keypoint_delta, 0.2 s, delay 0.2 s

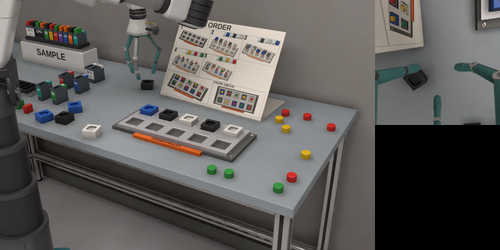R -181 588 1601, -1 100 0, -93 -1 -36, 74, tips 0 -43 199, 38 21 200, -37 21 199. Base. Camera 675, -1 45 89, 100 2 0

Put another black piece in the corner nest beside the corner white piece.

R512535566494499505508500495t500500500i499500500m500500500 B500500500
